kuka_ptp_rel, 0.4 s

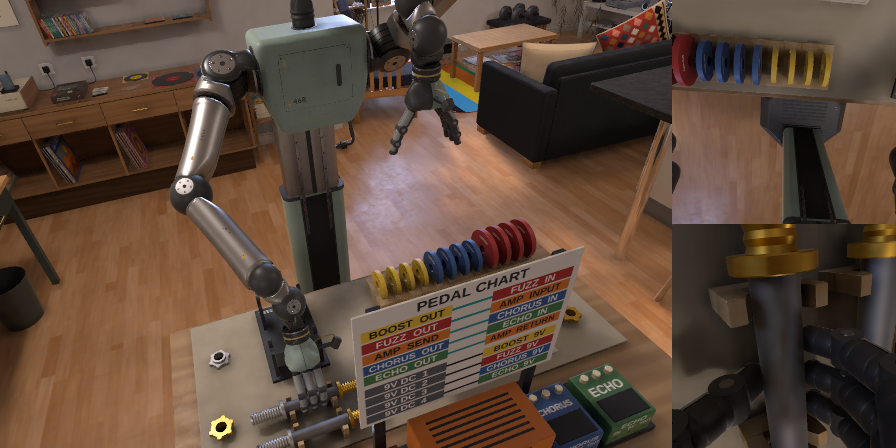R joints 54 31 -80 61 -36 -30 100, 701 -238 41, 48 -1 -88, 88 0 48, 19, tips 0 -19 144, 23 17 147, 0 17 147, -23 18 147. L joints 144 30 -123 115 -69 40 -101, 461 154 498, 0 0 -100, 0 -100 0, 126, tips 0 76 145, 23 -74 147, 0 -74 147, -23 -74 147. Torso joints 921. Base. Camera 1326 -310 980, -78 21 -59, 32 95 -8

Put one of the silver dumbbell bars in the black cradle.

R: PTP_REL {A1 0.55, A2 1.49, A3 1.12, A4 3.20, A5 -2.15, A6 -1.47, A7 1.22}
R: GRIP(2.9)
R: SET_thumb({thumb_x 0.0, thumb_y 8.3, thumb_z -5.2})
R: SET_index({index_x 0.0, index_y -7.2, index_z -3.1})
R: SET_middle({middle_x 0.0, middle_y -6.4, middle_z -3.1})
R: SET_ring({ring_x 0.0, ring_y -6.4, ring_z -3.1})
L: PTP_REL {A1 0.15, A2 0.20, A3 0.11, A4 0.36, A5 -0.02, A6 -0.04, A7 0.20}
